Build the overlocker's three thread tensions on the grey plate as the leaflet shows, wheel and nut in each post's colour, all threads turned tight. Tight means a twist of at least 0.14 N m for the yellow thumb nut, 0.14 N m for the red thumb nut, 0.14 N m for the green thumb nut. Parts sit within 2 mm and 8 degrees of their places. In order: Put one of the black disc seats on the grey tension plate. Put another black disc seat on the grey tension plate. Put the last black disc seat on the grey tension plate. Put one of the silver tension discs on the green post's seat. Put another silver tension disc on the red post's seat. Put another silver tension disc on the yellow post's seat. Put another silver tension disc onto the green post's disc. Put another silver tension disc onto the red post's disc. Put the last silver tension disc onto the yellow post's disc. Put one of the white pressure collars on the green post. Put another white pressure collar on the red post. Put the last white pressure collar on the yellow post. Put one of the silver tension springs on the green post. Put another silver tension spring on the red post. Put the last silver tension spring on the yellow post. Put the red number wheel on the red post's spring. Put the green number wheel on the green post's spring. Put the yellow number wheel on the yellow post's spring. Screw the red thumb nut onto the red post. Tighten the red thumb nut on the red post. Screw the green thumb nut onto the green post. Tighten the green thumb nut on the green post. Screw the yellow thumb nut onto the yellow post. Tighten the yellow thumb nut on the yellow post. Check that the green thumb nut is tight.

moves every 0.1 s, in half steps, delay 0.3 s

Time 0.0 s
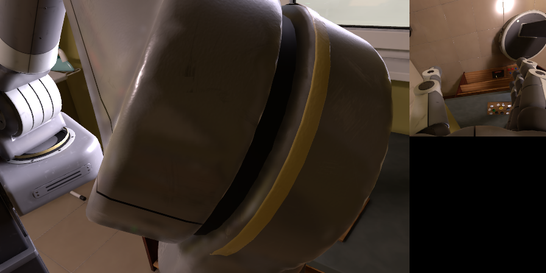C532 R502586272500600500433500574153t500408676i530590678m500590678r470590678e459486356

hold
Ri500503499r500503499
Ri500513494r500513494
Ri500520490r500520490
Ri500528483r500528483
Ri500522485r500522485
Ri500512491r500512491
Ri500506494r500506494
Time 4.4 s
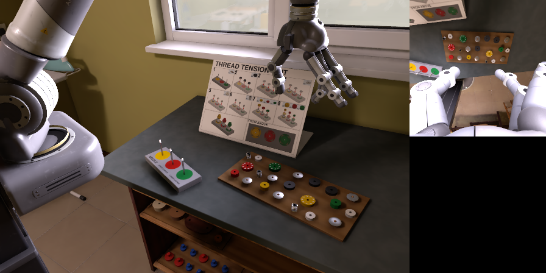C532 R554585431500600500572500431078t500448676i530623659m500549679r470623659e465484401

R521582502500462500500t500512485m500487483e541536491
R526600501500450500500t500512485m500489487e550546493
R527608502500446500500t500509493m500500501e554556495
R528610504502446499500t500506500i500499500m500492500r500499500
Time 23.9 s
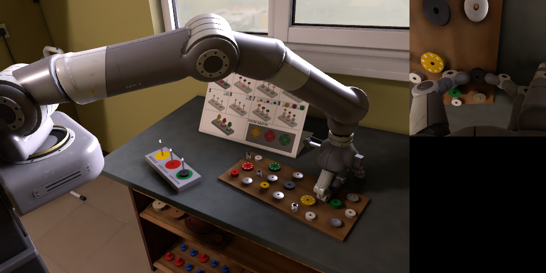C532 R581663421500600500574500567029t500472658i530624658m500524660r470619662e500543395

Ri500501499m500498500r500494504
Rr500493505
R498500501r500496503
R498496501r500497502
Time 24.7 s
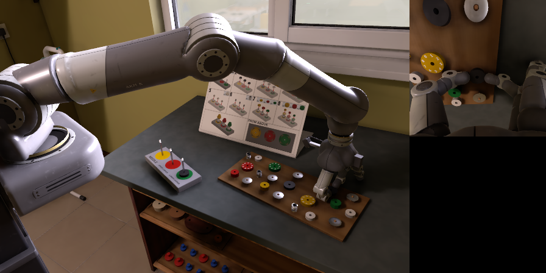C532 R581663421500600500574500567029t500472657i530613667m500524660r470613666e500543395

R437458523
R409476532500502500500
R393484538
R389484539500502503500
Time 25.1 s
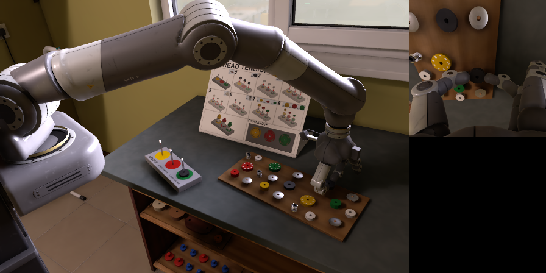C532 R578655422500600500574500567028t500472658i530613667m500524660r470611668e499535393

R386484541500502503500
R386486538500502503500e463436518
R385486540500502503500e462442519
R386486538e459446526
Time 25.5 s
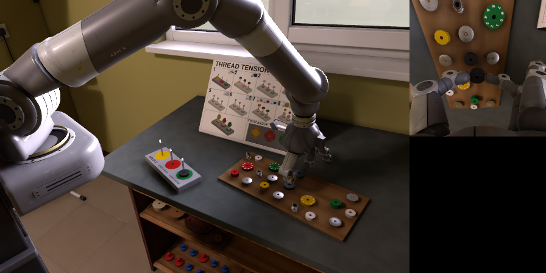C532 R556651430501600500575499566028t500472658i530613667m500523660r470611668e491515395

R387486540501502502500e457450533
R387486540500504500500e455452534
R387486540498504501500
R387486540
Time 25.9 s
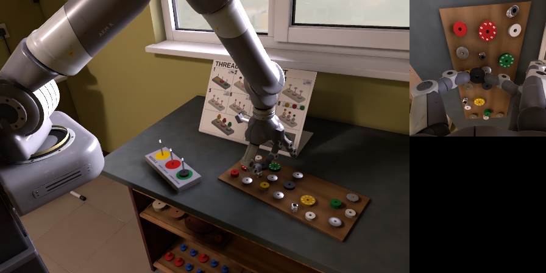C532 R531648439501600500576499565028t500472658i530613667m500523660r470611668e482502400

R387486540500502503500
R386484538
R386484538501502502500
R387486540
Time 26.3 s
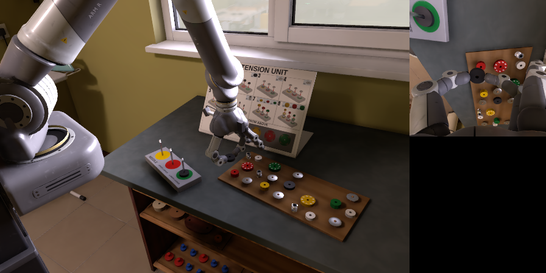C532 R506645448501600500577499563028t500472658i530613667m500523660r470611668e472491409

R389486539498502501500
R393488538498502501500
R413494531
R438500521501502502500
